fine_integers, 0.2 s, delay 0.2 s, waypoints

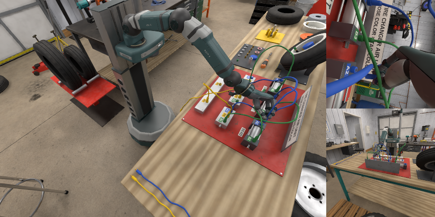R 892 5 982, 65 -50 -57, 68 72 15, 2, tips 12 33 125, 24 51 126, 7 49 125. Base. Camera 808 -576 1570, -45 44 -78, 77 63 -8
89240,479,98163,8908,19981,-2708,209,1217,3293,12512,2439,5098,12585,691,4907,12461,0,0,0

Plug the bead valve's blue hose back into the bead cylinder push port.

89322,-2074,99111,9290,19857,-2865,0,1653,5296,11888,2138,4175,12242,588,4305,12151,12,0,0
